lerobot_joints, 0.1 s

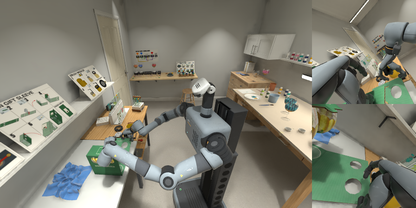R joints 25 46 -33 114 11 -94 75, 597 -267 121, 10 -6 -99, 83 -55 11, 28, tips 17 16 108, 27 77 109, 6 44 75, -13 40 67. L joints 61 13 -18 64 93 -69 -54, 665 -106 248, 2 -59 -81, -4 81 -59, 30, tips 17 -14 123, 26 -77 125, 6 -43 75, -13 -40 67. Torso joints 634. Base. Camera 445 624 924, -12 -87 -48, -98 17 -6
{"right_j1.pos": 25.4, "right_j2.pos": 46.3, "right_j3.pos": -32.9, "right_j4.pos": 113.7, "right_j5.pos": 11.2, "right_j6.pos": -93.8, "right_j7.pos": 75.3, "right_grip.pos": 30, "right_thumb_x.pos": 17.0, "right_thumb_y.pos": 15.5, "right_thumb_z.pos": 107.9, "right_index_x.pos": 26.8, "right_index_y.pos": 77.3, "right_index_z.pos": 109.3, "right_middle_x.pos": 5.6, "right_middle_y.pos": 43.6, "right_middle_z.pos": 74.9, "right_ring_x.pos": -13.1, "right_ring_y.pos": 40.0, "right_ring_z.pos": 66.7, "left_j1.pos": 61.2, "left_j2.pos": 12.9, "left_j3.pos": -18.3, "left_j4.pos": 63.5, "left_j5.pos": 93.1, "left_j6.pos": -69.4, "left_j7.pos": -53.8, "left_grip.pos": 31, "left_thumb_x.pos": 17.2, "left_thumb_y.pos": -14.0, "left_thumb_z.pos": 122.9, "left_index_x.pos": 26.3, "left_index_y.pos": -77.4, "left_index_z.pos": 125.0, "left_middle_x.pos": 5.6, "left_middle_y.pos": -43.4, "left_middle_z.pos": 75.0, "left_ring_x.pos": -13.1, "left_ring_y.pos": -40.2, "left_ring_z.pos": 66.7, "t1.pos": 634.0, "forward.pos": 0.0, "left.pos": 0.0, "turn_left.pos": 0.0}

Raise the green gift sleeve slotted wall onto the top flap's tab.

{"right_j1.pos": 18.4, "right_j2.pos": 47.1, "right_j3.pos": -27.6, "right_j4.pos": 116.4, "right_j5.pos": 9.6, "right_j6.pos": -87.5, "right_j7.pos": 80.6, "right_grip.pos": 30, "right_thumb_x.pos": 17.1, "right_thumb_y.pos": 15.3, "right_thumb_z.pos": 108.5, "right_index_x.pos": 26.6, "right_index_y.pos": 77.4, "right_index_z.pos": 109.2, "right_middle_x.pos": 5.6, "right_middle_y.pos": 43.7, "right_middle_z.pos": 74.5, "right_ring_x.pos": -13.1, "right_ring_y.pos": 40.0, "right_ring_z.pos": 66.8, "left_j1.pos": 61.1, "left_j2.pos": 12.8, "left_j3.pos": -18.3, "left_j4.pos": 63.5, "left_j5.pos": 93.1, "left_j6.pos": -69.4, "left_j7.pos": -53.9, "left_grip.pos": 33, "left_thumb_x.pos": 17.2, "left_thumb_y.pos": -12.4, "left_thumb_z.pos": 122.9, "left_index_x.pos": 26.3, "left_index_y.pos": -77.4, "left_index_z.pos": 125.0, "left_middle_x.pos": 5.6, "left_middle_y.pos": -43.4, "left_middle_z.pos": 75.0, "left_ring_x.pos": -13.1, "left_ring_y.pos": -40.2, "left_ring_z.pos": 66.7, "t1.pos": 634.0, "forward.pos": 0.0, "left.pos": 0.0, "turn_left.pos": 0.0}
